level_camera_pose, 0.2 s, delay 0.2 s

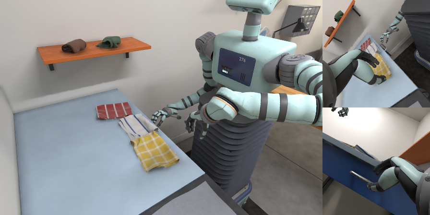R -7 683 901, -42 45 -79, -41 -87 -28, 36, tips 12 15 104, 18 63 106, 3 64 105. L 140 441 535, 0 100 0, 57 0 -82, 36, tips 13 -15 104, 18 -64 106, 3 -64 105. Base. Camera 1414, 2 53 85, 100 -3 0
R498671475458545421459413472036t500500500i500500500m500500500 L535610384500600500557500418036t500500500i500500500m500500500 B500500500

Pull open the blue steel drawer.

R498672474458545421459413472036
